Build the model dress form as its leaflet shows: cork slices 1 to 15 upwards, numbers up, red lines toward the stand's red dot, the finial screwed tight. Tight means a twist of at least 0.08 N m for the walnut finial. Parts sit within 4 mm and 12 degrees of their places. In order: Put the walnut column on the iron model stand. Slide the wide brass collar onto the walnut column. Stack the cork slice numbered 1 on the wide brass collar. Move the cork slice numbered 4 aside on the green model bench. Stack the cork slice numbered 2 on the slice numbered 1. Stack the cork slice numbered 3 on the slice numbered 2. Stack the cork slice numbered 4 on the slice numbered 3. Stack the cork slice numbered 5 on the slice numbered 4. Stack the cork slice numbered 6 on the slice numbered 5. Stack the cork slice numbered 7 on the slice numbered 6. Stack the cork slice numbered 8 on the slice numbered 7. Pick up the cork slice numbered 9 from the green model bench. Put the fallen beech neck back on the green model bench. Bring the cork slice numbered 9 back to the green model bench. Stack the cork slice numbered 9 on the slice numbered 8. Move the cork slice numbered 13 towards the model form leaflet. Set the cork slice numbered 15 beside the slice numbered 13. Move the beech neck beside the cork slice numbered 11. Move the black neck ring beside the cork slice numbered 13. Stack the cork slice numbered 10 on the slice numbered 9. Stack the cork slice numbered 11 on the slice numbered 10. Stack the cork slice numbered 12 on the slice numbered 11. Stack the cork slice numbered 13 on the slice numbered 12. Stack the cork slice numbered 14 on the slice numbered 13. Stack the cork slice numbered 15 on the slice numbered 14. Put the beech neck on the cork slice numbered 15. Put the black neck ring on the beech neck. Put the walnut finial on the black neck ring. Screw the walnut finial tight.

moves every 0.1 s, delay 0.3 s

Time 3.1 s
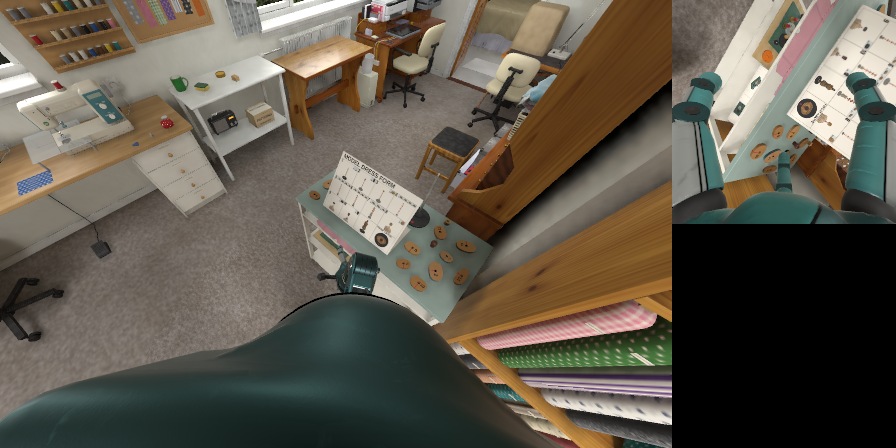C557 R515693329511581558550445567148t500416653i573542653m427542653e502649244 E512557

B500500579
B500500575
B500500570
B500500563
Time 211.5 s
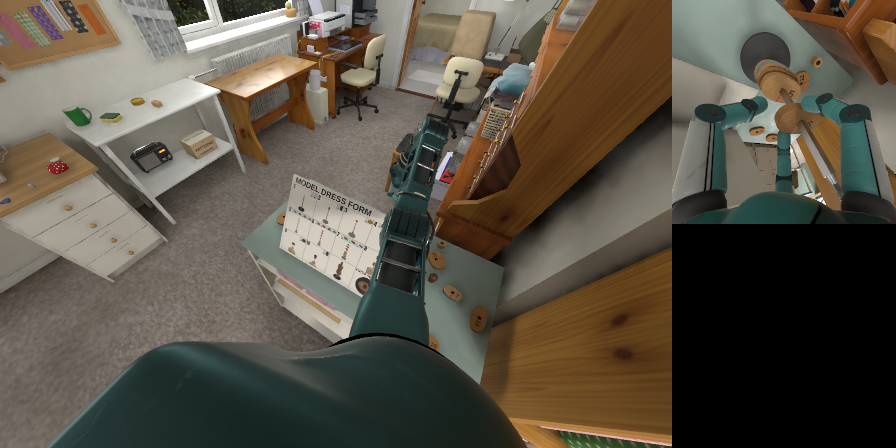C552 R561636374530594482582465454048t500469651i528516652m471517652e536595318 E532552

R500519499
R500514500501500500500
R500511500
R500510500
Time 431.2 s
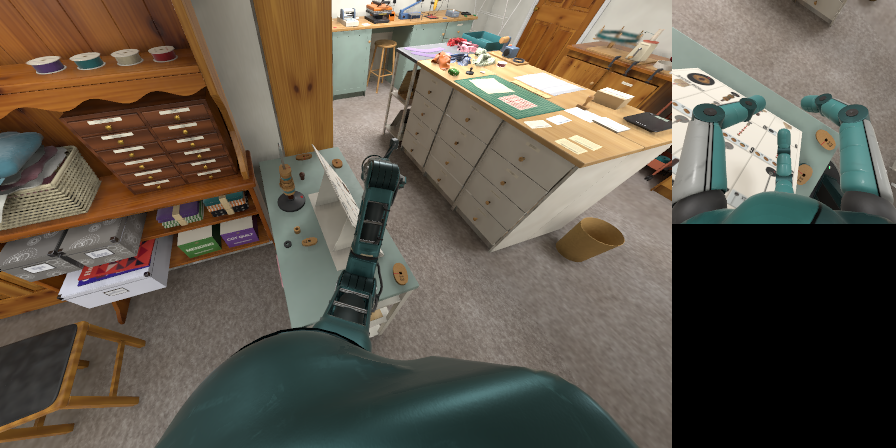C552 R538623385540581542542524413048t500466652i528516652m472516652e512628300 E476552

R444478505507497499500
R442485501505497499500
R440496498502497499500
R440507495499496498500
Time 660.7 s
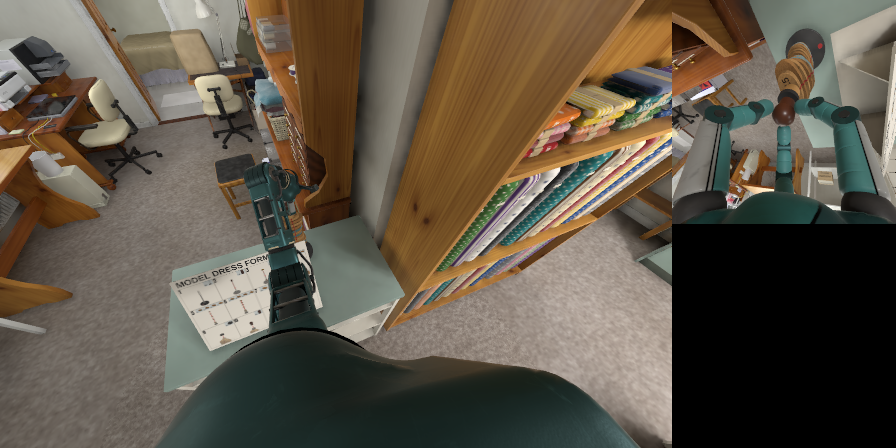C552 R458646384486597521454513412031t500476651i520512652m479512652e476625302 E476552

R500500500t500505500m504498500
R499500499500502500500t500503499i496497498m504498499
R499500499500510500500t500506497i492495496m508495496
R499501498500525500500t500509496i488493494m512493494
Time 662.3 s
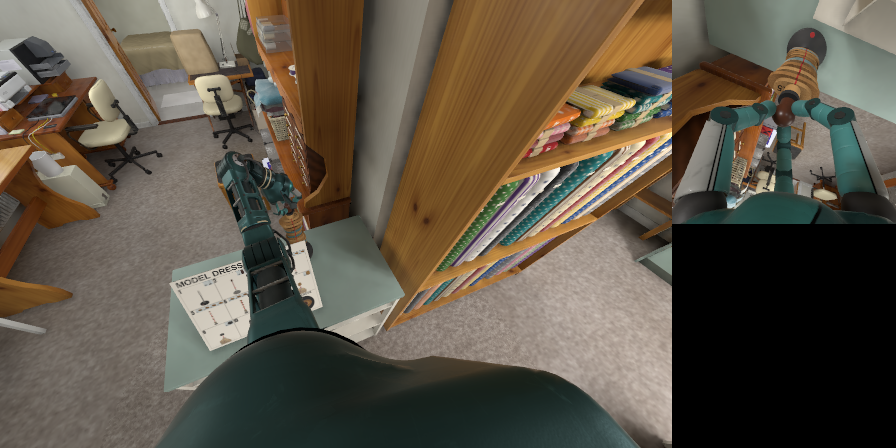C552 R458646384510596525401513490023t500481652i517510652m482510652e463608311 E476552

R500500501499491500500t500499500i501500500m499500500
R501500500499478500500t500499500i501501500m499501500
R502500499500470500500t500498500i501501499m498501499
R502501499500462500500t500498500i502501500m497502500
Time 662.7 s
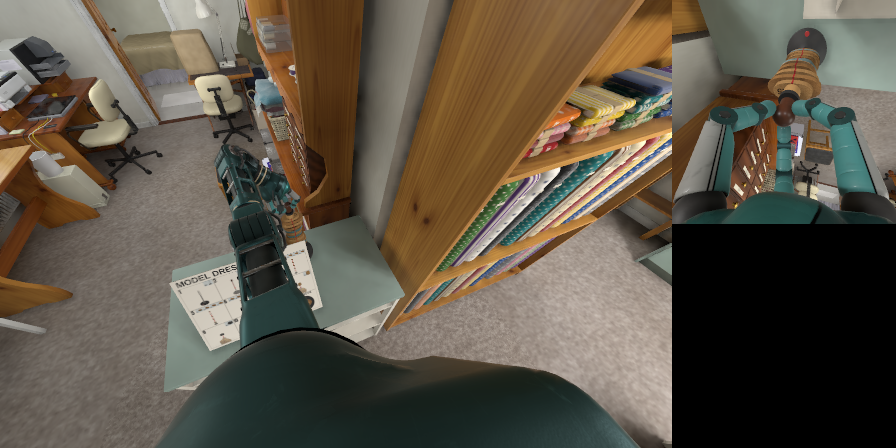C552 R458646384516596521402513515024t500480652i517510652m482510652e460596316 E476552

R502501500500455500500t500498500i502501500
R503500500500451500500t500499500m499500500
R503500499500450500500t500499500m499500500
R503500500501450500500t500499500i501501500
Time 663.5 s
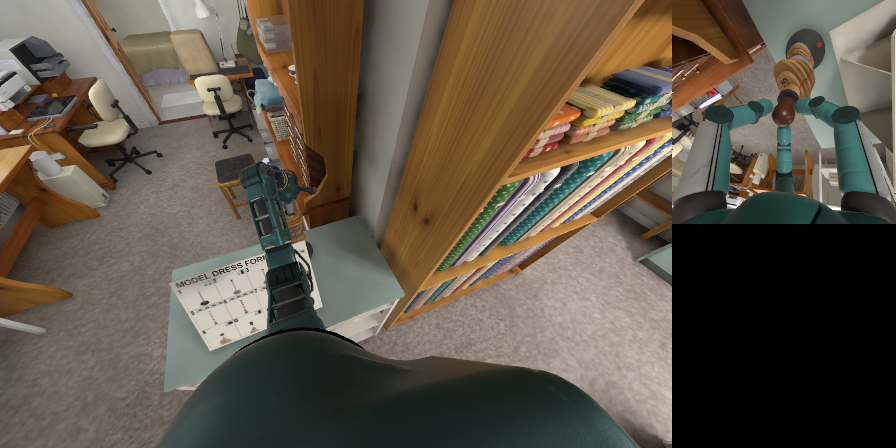C552 R458646384488597523446513417032t500476652i521512652m479512652e475624302 E476552

hold
R500500499500500501500t500504500i497498500m503498500
R499500499500505500500t500501500i499499500
R499501499499517500500t500503498i495497497m505497497
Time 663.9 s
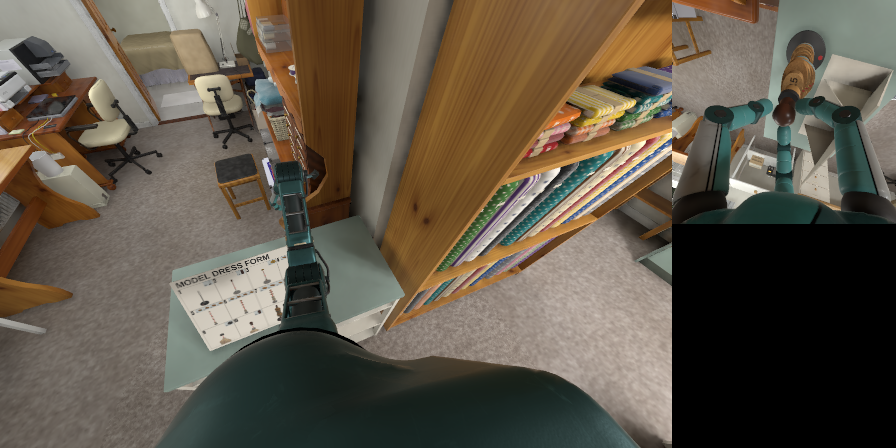C552 R458646384477597512506514401031t500477652i521512652m479512652e483625304 E476552

R499501498499532500500t500505497i493496496m507496496
R499500498500543500500i493496497m507496497
R498500499500548500500t500506498m507496497
R498499499500550500500t500507497i493496497m509495496
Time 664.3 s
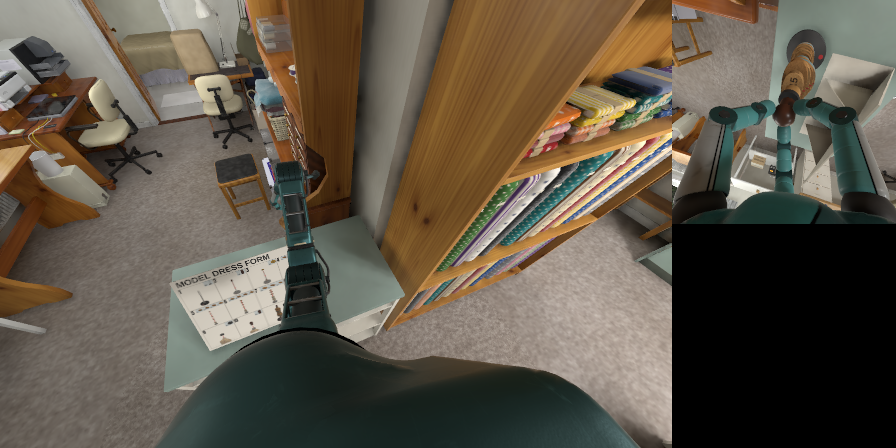C552 R458646384478597514497513401026t500479652i518511652m481511652e482625303 E476552

R498500499500550499500i492495496
R497500500500550499500t500507497
R498499501500550500500m509494496
R498499501500542500500m509494496
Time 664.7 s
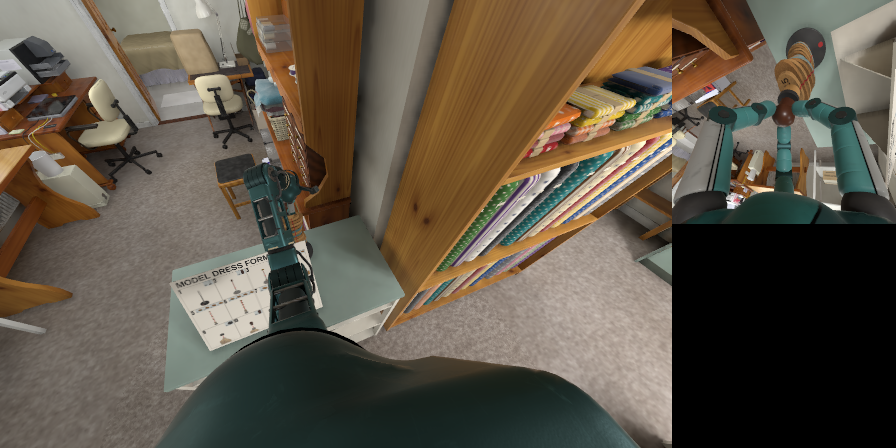C552 R458646384490597524435512425023t500480651i517510651m482510651e473623302 E476552

R499499501500533500500
R499499501500527500500
R499499501500524500500t500506498i494496497m507495497
R500499501t500502499i498498499m503498499
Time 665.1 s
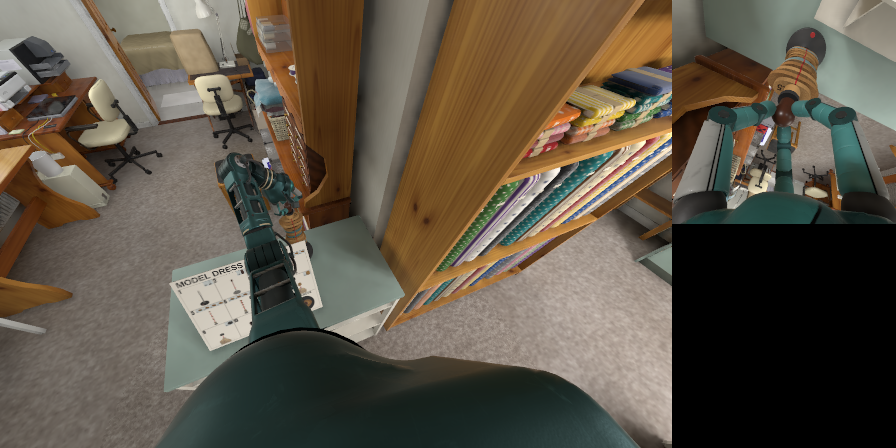C552 R458646384509596525402513484023t500480651i517510651m482510651e464610310 E476552

R501499501500501500500t500499500i501500500m499500500
Rt500499500m499501500
R501500500t500498500i501501500m498501500
hold
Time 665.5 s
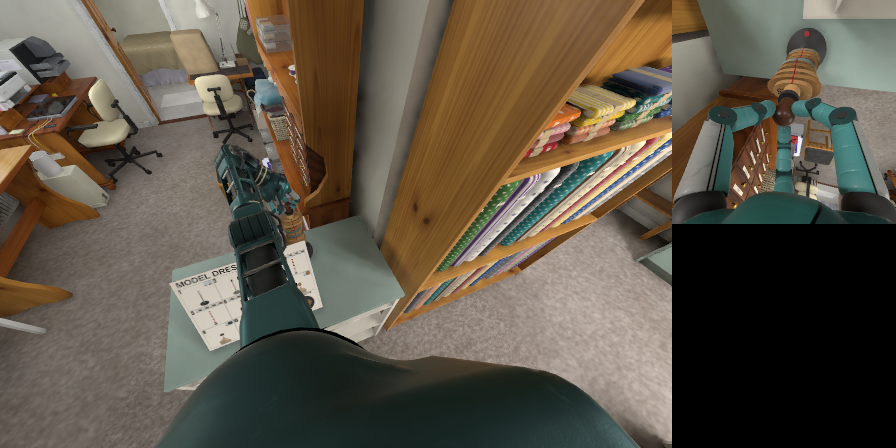C552 R458646384516596521402513516024t500480651i517510651m482510651e460595316 E476552

hold
R500501500499486500500
R500501499499473500500
R501501498500466500500
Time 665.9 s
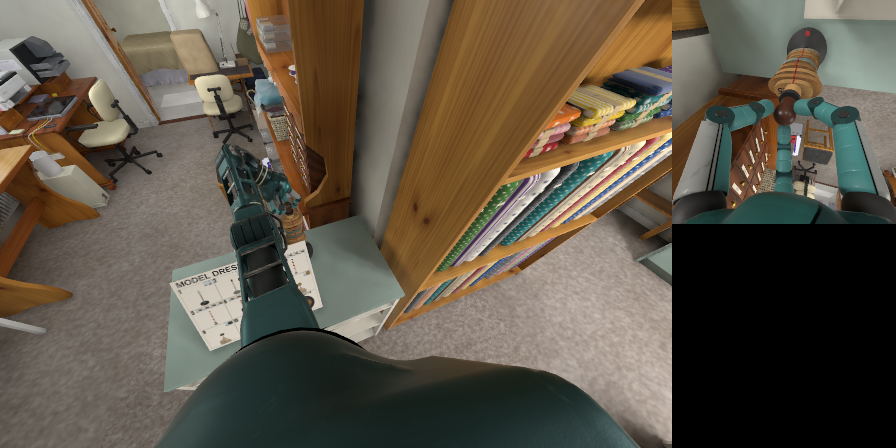C552 R458646384516596521402513514029t500477652i520511651m480511652e460597315 E476552

R502500499500459500500
R503500499500453500500
R503500500501450500500t500499500i501500500m499501500
R503500500501450500500
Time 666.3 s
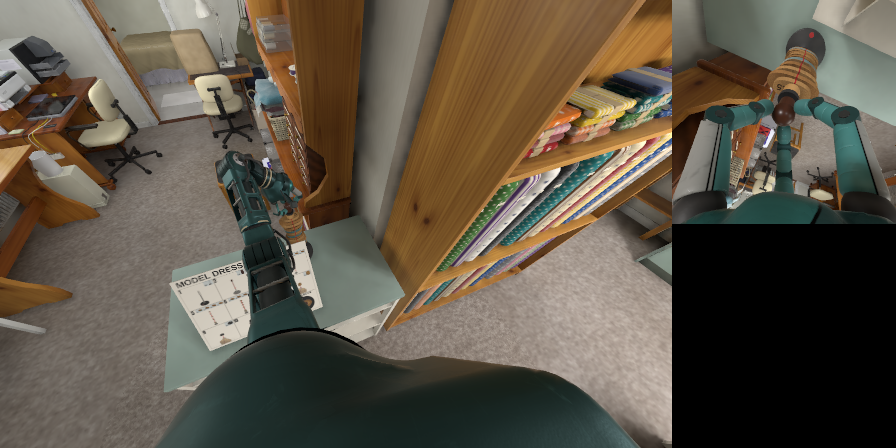C552 R458646384506597525404513474029t500477652i520511651m480511652e464610310 E476552

R503500501500450500500t500498501i502501501m498501501
R502500501500450500500i502501501
R501500501500450501500
R501500501500458501500t500504500i497499500m503498500
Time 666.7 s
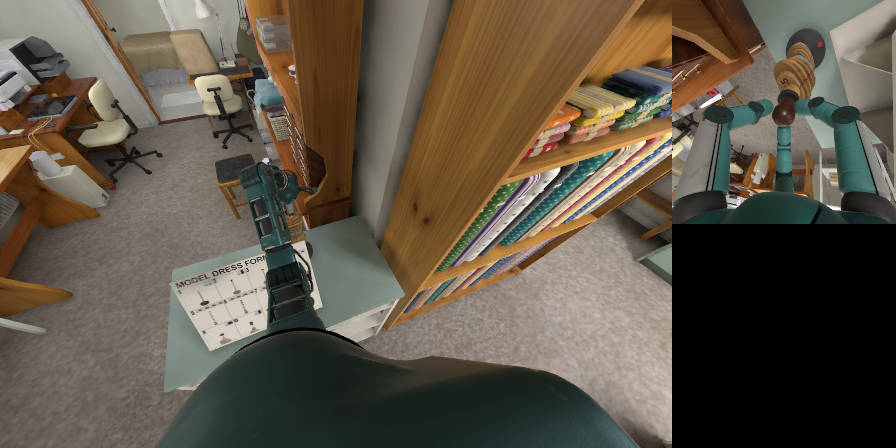C552 R458646384488597523446513417031t500476652i520512651m479512652e473624302 E476552

R501499502501478501500t500505500m504497500
R500500500500496501500i496498500
R499500499500503500500t500502499i498499499m503498498
R499500499500510500500t500504497i494497497m507496496
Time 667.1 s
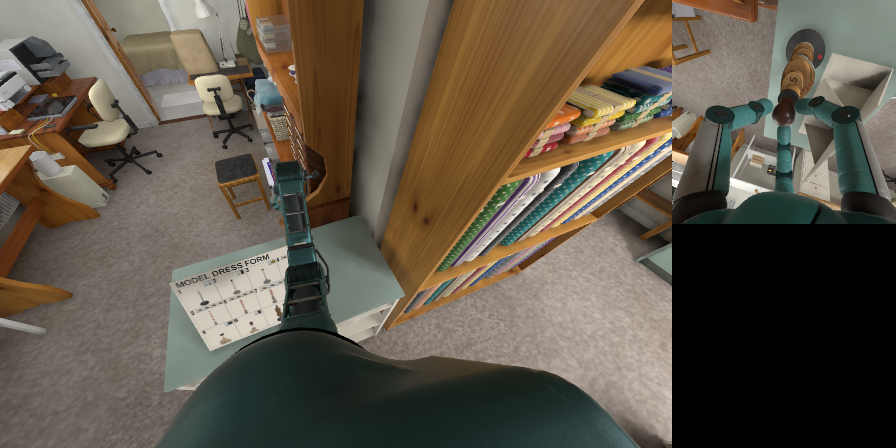C552 R458646384477597511507513401030t500477652i520512652m480512653e483625303 E476552

R499501499500525500500t500506497i493496496m508495496
R499500498499538500500m507496497
R499500498500546500500t500506498i493496497m508495497
R498500499500549500500t500507497i492495497m509495496
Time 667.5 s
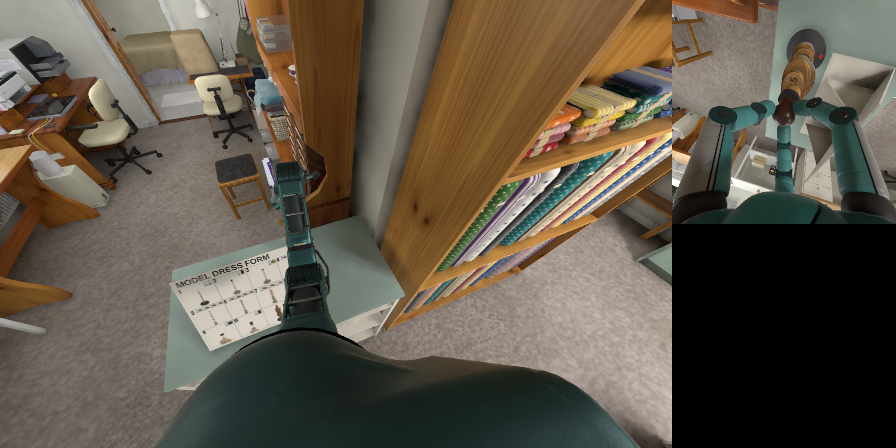C552 R458646384478597514496513401025t500479652i518510651m482510652e483625303 E476552

R498500499500550500500t500508497i491495496m510494495
R498500500500550499500m510494495
R498500501499550499500
R498500501499547500500
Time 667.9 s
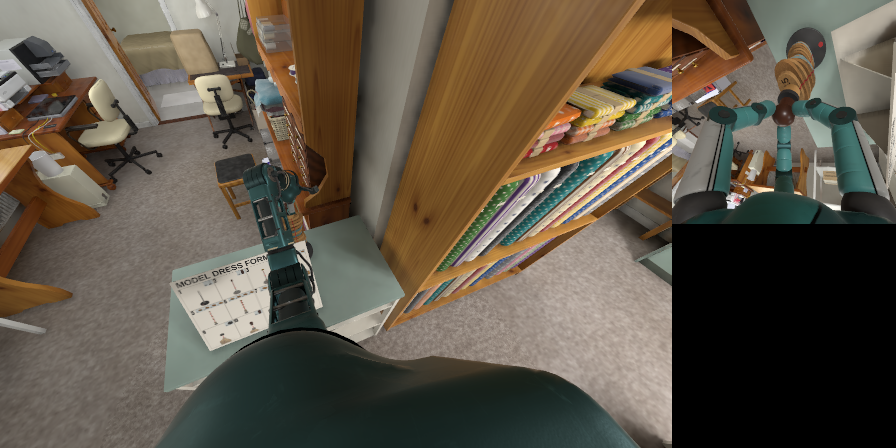C552 R458646384493596525428512431024t500480652i517510651m482510652e472623303 E476552

R499500501500537500500
R499500501500529500500
R499500501500526500500
R500500501500519500500t500504498i495497498m505496498
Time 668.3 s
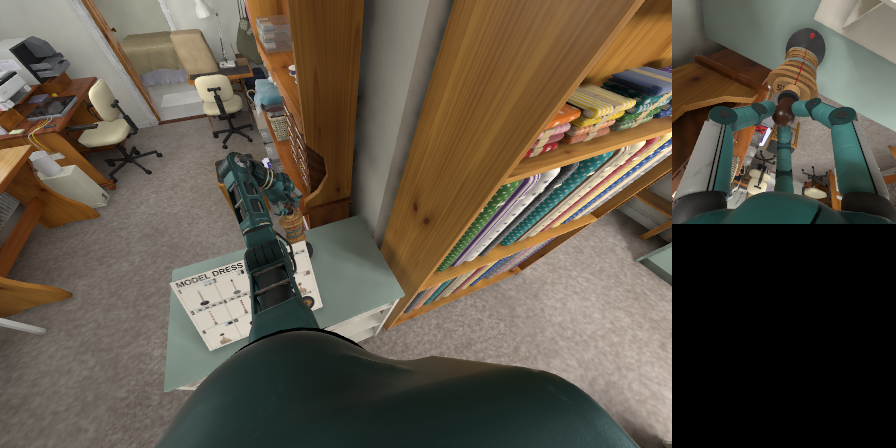C552 R458646384509597524402513484023t500480652i517510651m482510651e464611309 E476552

R500500501500507500500t500501500i499500500m501500500
R501500500500493500500t500499500i501500500m499500500
R501500500500479500500t500499500i501501500m499501500
R501500500500471500500t500498500i501501500m498501500
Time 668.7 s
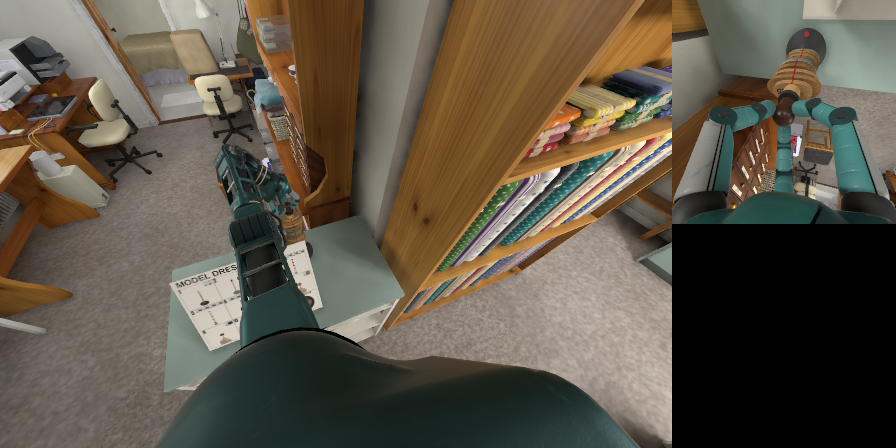C552 R458646384516597521402513516024t500479652i517510651m482510652e460596315 E476552

R502500499500465500500
R502501499500457500500
R503501499500452500500
R503500500500450500500t500499500i501501500m499501500
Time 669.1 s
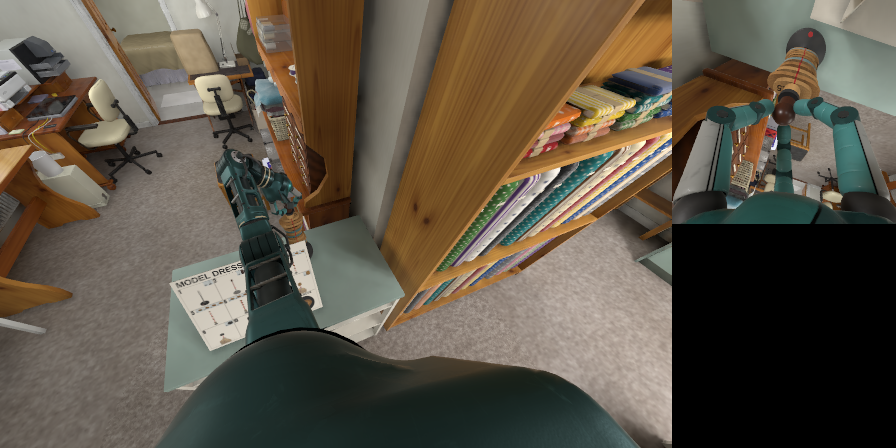C552 R458646384509597524402513484029t500477652i519511651m480511652e463607311 E476552

R503500500501450500500
R502500501501450500500t500498500
R502500501500450500500i502501501m499501500
R502500502500450500500t500500501
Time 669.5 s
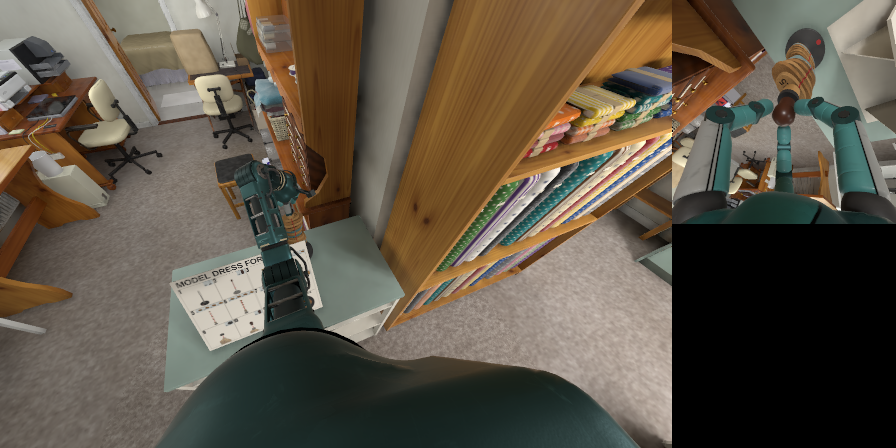C552 R458646384491597524436512424031t500476652i520512651m479512652e471622303 E476552

R501500502501464501500t500504500i497498501m503498500
Rt500505500
R500500499499499501500t500504500i496498500
R499500499499504500500t500502499i498499498
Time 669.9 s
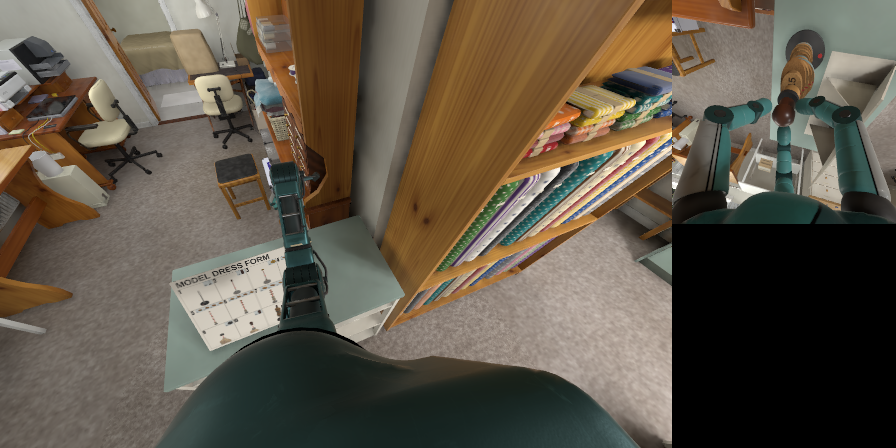C552 R458646384478597513502513401033t500475653i522512652m478513652e482625303 E476552

R499500499500514500500t500504498i494496497m506497498
R499501498500529500500t500508496i490494495m510494495
R499500498500541500500t500509496i489493495m511494494
R498500498500548500500
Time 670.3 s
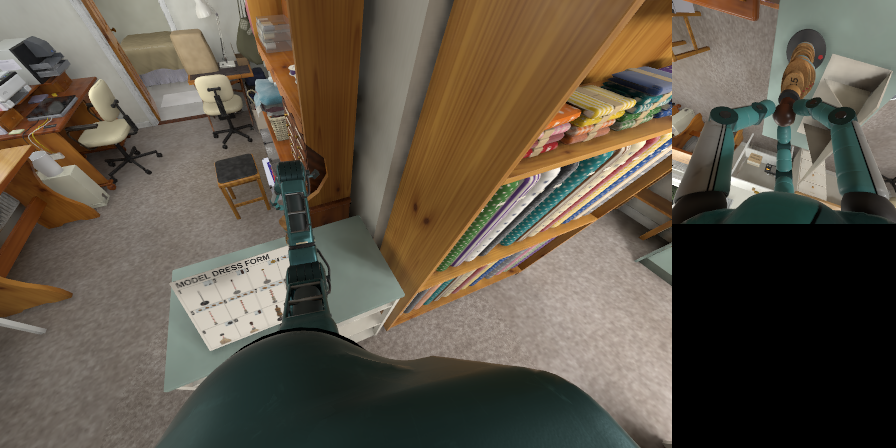C552 R458646384477597512503513401026t500479652i518511652m481511652e484625304 E476552

R497500499500550500500
R497500499500550500500m510494495
R497500500499550500500
R497500501499550499500
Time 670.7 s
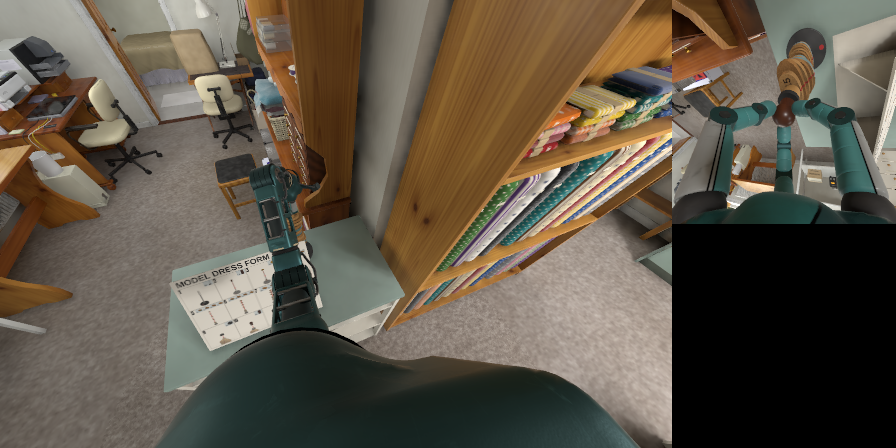C552 R458646384488596523445513417023t500480652i517510652m482510651e476625301 E476552

R498499501500544499500
R498499501500535500500
R498500502499528500500
R499500502499525500500t500507497i491495496m509495496
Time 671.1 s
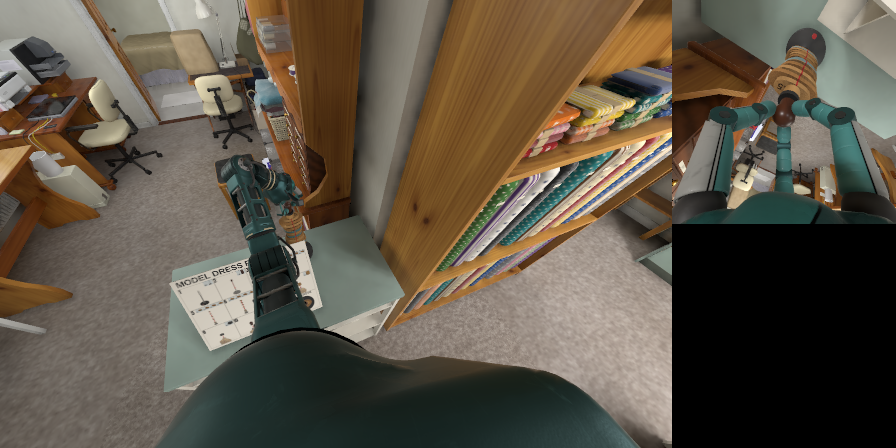C552 R458646384506597525404513474023t500480652i517510652m482510651e466615307 E476552

R499499501500516500500t500503498i496498498m504498498
R500499501500504500500t500499500i500500501m499500500
R500499501500497500500t500499500i501500500
Rt500499500i501501500m498501500
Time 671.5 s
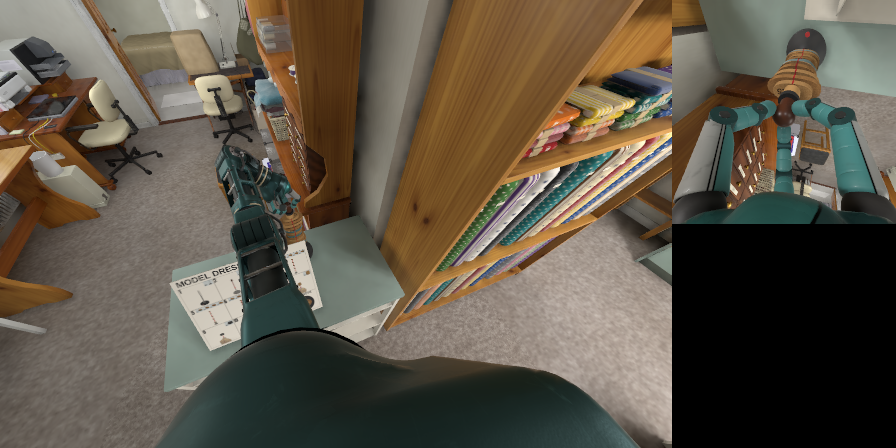C552 R458646384516596521402513514024t500480652i517510652m482510652e460598315 E476552

Rt500498500i501501499m498501500
R500501500m498501500
Rm499500500
R500501500500491501500
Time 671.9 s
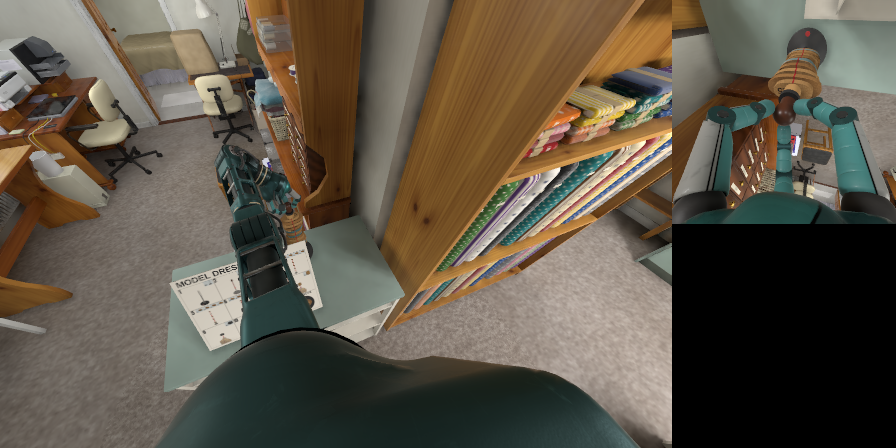C552 R458646384516596521402513513028t500478652i519511652m481511652e460597315 E476552

R500500499500479501500
R502500498500471500500
R503500498500463499500t500499500i501501500
R502500499500455499500t500498500m499501500
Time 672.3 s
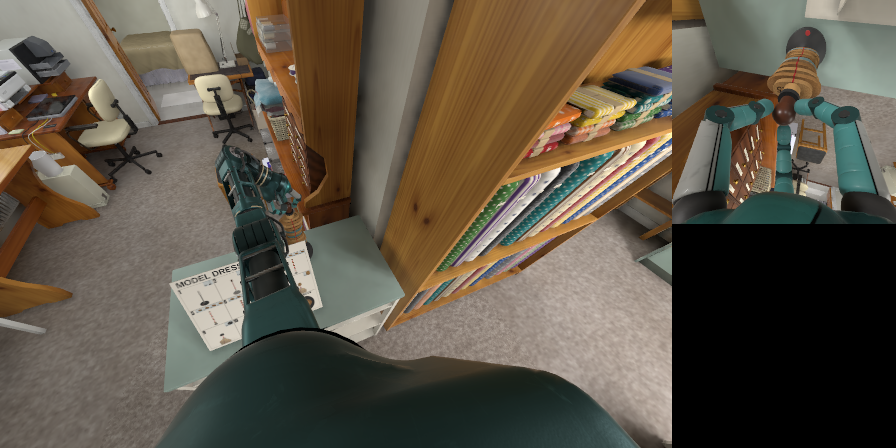C552 R458646384513597523401512504030t500477652i520512652m479512652e461599314 E476552

R502500500500451500500i502501501m499501501
R503500501500450500500
R503500501500450500500t500499501
R502500501501450500500
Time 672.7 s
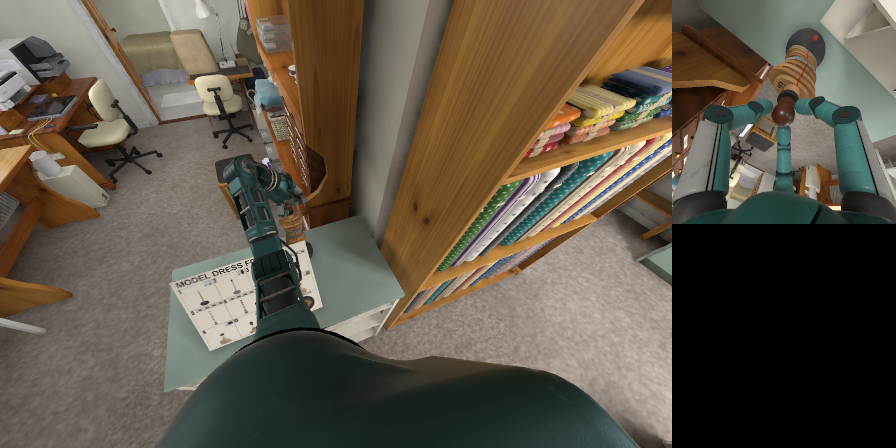C552 R458646384499597526415513448032t500475652i521512652m479512652e467617306 E476552

R502500501501450501500
R502500501500452501500t500502500i498499500m502499500
R501499501500470501500t500506500i496498500m505497500
Ri496497500
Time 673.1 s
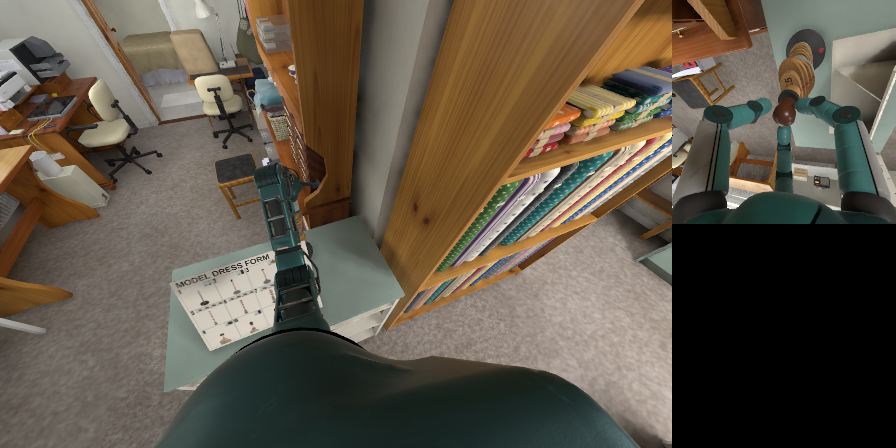C552 R458646384481597517481513403034t500474653i522513652m478513653e480626302 E476552

R499501499500501500500t500503499i496498499m504498499
R499501499500506500500t500505497i493496496m508496496
R499501499499519500500
R499500499499533500500t500506498i493496497m508495497
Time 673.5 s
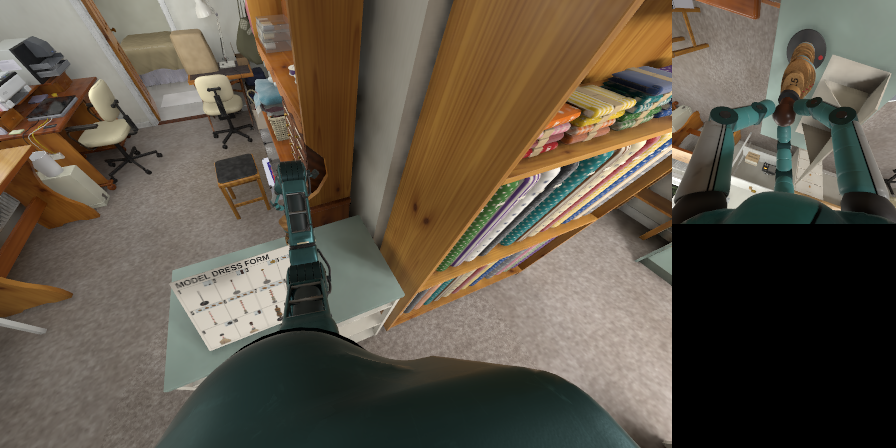C552 R458646384476597511507513401026t500479653i519511653m481511653e484625304 E476552

R499500499500544500500t500507498i492495497m508495496
R498500499500548500500t500508497i491495496m510494495
R498500499500550500500t500508497i490494496m511493495
R498500500500550499500t500509496i489494495m512493494
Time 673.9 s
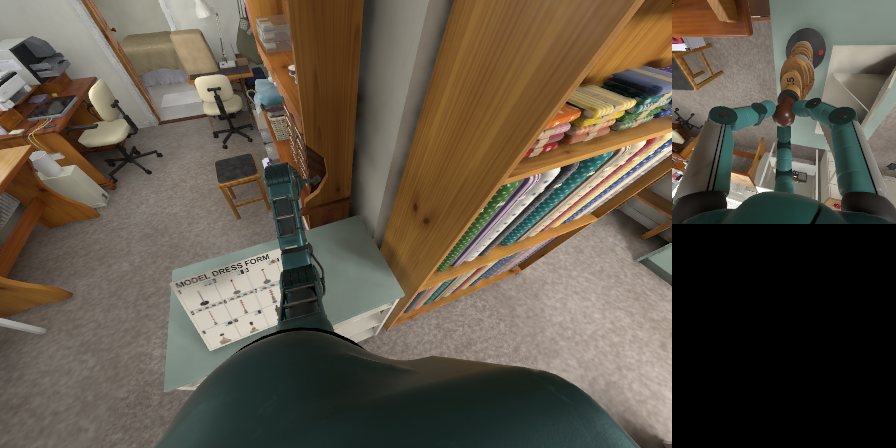C552 R458646384483597520464513407023t500480652i517510651m482510652e478626302 E476552

R497500500499550499500
R498500501499549500500
R498500501500541500500
R499500501500532499500
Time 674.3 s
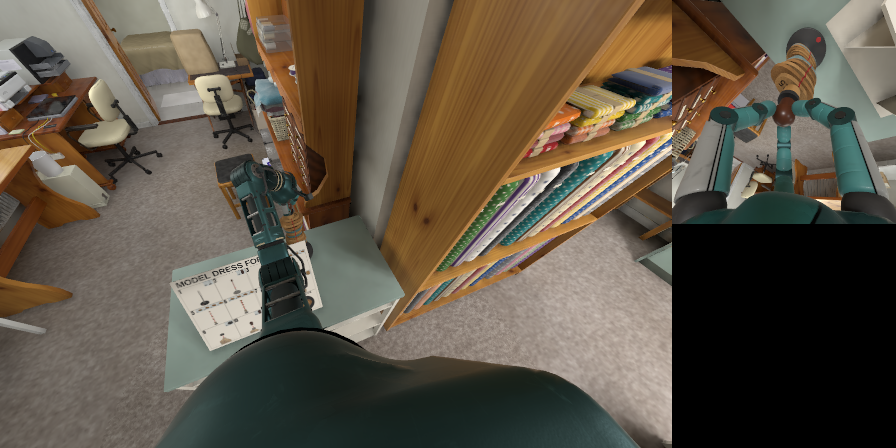C552 R458646384498597526416513447023t500480652i517510652m483510652e470621304 E476552

R499500501500527500500
R499500501500523500500t500506497i492495496m508495496
Rt500502499i497498499m503498499
R500500501500498501500t500499500i501500500m499500500
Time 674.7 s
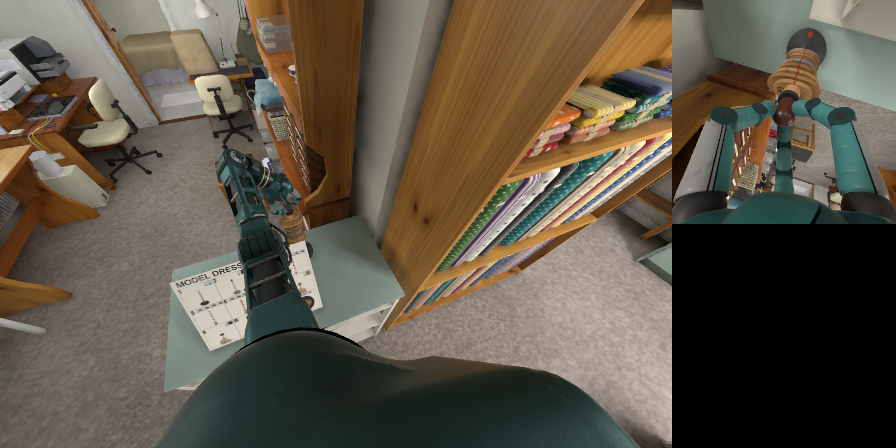C552 R458646384513596523401513501023t500480652i517510652m483510652e462605312 E476552

R501500500500484501500t500499500i501501500m499501500
R501500500500475500500t500499500i501501500m498501500
R502500499500468499500t500498500i502501500m498501500
R502500499500460500500t500498500m498501500
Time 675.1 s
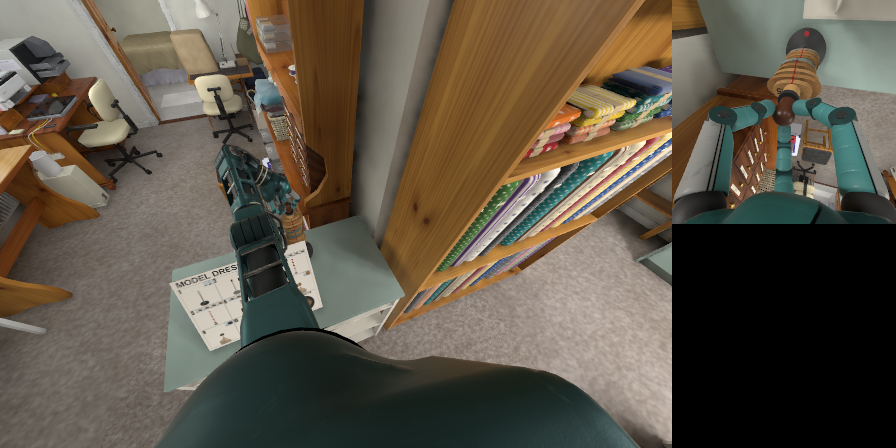C552 R458646384514597522401512510026t500479652i518511652m482510652e460597315 E476552

R502501499500453500500
R503501500500450500500t500498500i501501500m498501500
R503500500500450500500
R503500501501450500500i501501500
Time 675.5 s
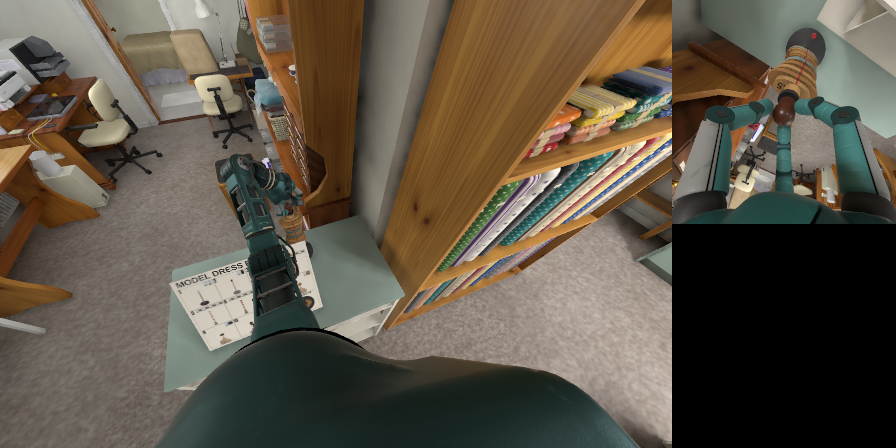C552 R458646384502597525409512459030t500476652i520512652m480512652e466614307 E476552

R502500501501450500500
R502500501500450500500
R501500502500457501500t500503500i497498500m503498500
R501499502500476501500t500504500m504498500
